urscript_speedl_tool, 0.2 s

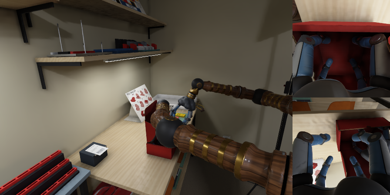R 208 491 1059, -45 89 -3, -83 -43 -36, 97, tips 0 -58 179, 57 0 179, -1 59 179, -57 0 179. L 90 618 930, 0 100 0, -93 0 -37, 95, tips 0 58 178, 57 0 179, 0 -57 179, -57 0 179. Base. Camera 1439, -1 29 96, 100 4 0

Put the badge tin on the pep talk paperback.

speedl(in_tool([0.001, -0.003, 0.000, 0.00, 0.00, 0.00]), a=5) # right
rq_move(129) # right
set_thumb([0.000, 0.000, 0.000]) # right
set_index([0.000, 0.000, 0.000]) # right
set_middle([0.000, 0.000, 0.000]) # right
set_ring([0.000, 0.000, 0.000]) # right
speedl(in_tool([0.000, 0.000, 0.000, 0.00, 0.00, 0.00]), a=5) # left
rq_move(130) # left
set_thumb([0.000, 0.000, 0.000]) # left
set_index([0.008, -0.001, -0.001]) # left
set_middle([0.000, 0.000, 0.000]) # left
set_ring([0.000, 0.000, 0.000]) # left
set_base([0.000, 0.000, 0.00])
